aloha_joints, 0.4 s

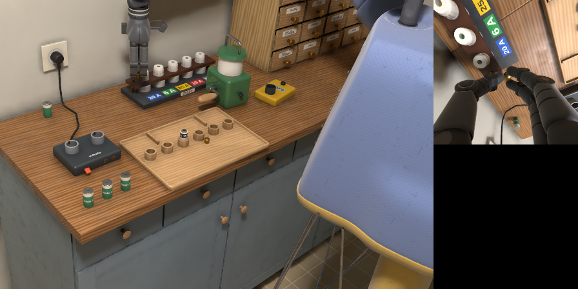R joints 120 13 -123 93 -62 28 36, 804 9 983, -1 1 -100, -68 73 1, 3, tips 0 -14 177, 15 11 178, -15 11 178. Torso joints 629. Camera -201 1221 1817, 41 -71 -57, -83 -55 9
[2.089, 0.223, -2.149, 1.629, -1.086, 0.481, 0.623, 0.02, 0.000, -0.014, 0.177, 0.015, 0.011, 0.178, -0.015, 0.011, 0.178, 0.629]

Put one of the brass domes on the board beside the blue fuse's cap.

[2.070, 0.223, -2.198, 1.560, -1.064, 0.479, 0.448, 0.00, 0.000, -0.010, 0.175, 0.015, 0.008, 0.177, -0.015, 0.009, 0.177, 0.629]
